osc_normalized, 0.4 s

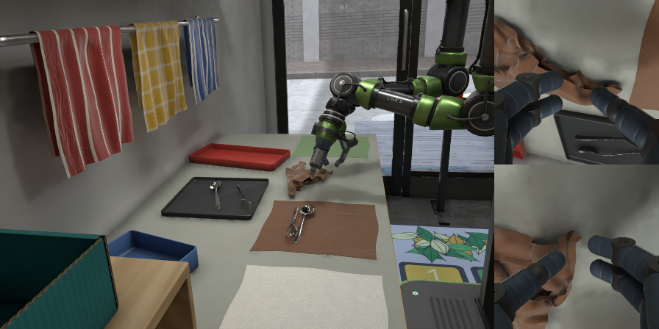R 454 -5 48, 0 9 -100, -99 13 2, 19, tips 0 -18 145, 12 18 146, -12 18 146. L 493 155 87, 32 -24 -92, 14 97 -20, 22, tips 0 20 145, 12 -19 146, -12 -19 147. Base. Camera 381 1334 515, 24 -91 -33, -97 -24 -6

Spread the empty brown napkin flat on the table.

[-0.003, 0.011, -0.063, 0.000, 0.000, 0.000, 0.66, 0.000, 0.000, 0.000, 0.000, 0.000, 0.000, 0.000, 0.000, 0.000, -0.013, -0.041, -0.001, -0.190, -0.041, 0.366, 0.65, 0.000, 0.000, 0.000, 0.000, 0.000, 0.000, 0.000, 0.000, 0.000, 0.000, 0.000, 0.000]
